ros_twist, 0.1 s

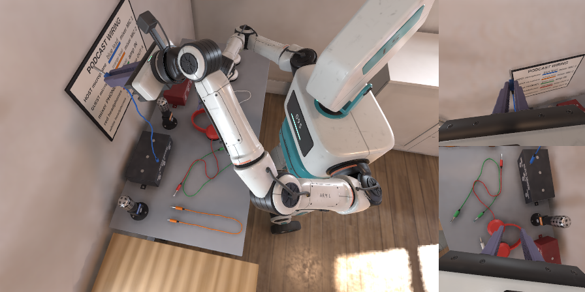R 431 -240 1006, 31 1 -95, 73 -64 23, 46. L 639 -61 1433, 79 -40 -47, -45 -89 0, 13. Base. Camera 445 365 1854, -5 -45 -89, -99 15 -1

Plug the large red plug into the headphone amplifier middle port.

right_twist: {linear: {x: 0.000, y: 0.000, z: 0.000}, angular: {x: 0.00, y: 0.00, z: 0.00}}
right_gripper: {position: 0.046}
left_twist: {linear: {x: 0.000, y: 0.000, z: 0.000}, angular: {x: 0.00, y: 0.00, z: 0.00}}
left_gripper: {position: 0.000}
cmd_vel: {linear: {x: 0.000, y: 0.000}, angular: {z: 0.00}}
